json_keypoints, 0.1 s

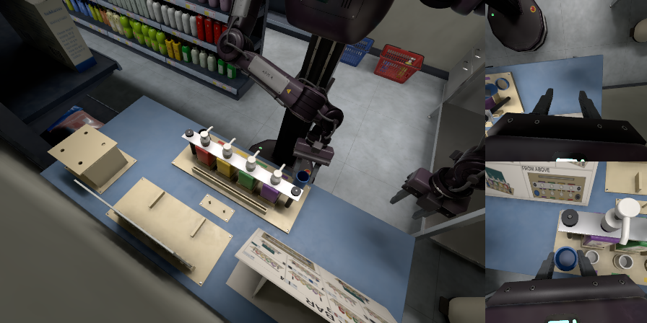R 418 162 100, 48 10 -87, 21 -98 0, 42. L 403 432 185, 0 0 -100, 20 98 0, 51. Base. Camera 824 150 719, -48 -25 -84, -53 85 4
{"right": {"points": [360.1, 149.6, 204.7, 411.3, 192.6, 100.2, 424.6, 131.7, 100.3]}, "left": {"points": [403.6, 432.3, 304.6, 410.2, 466.7, 184.5, 396.2, 397.6, 184.6]}, "base": [0.0, 0.0, 0.000]}

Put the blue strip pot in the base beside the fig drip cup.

{"right": {"points": [359.6, 152.9, 185.6, 412.2, 191.4, 81.5, 423.1, 139.9, 81.2]}, "left": {"points": [403.6, 431.6, 304.8, 410.3, 466.1, 184.8, 396.3, 396.9, 184.9]}, "base": [0.1, -0.1, 0.000]}
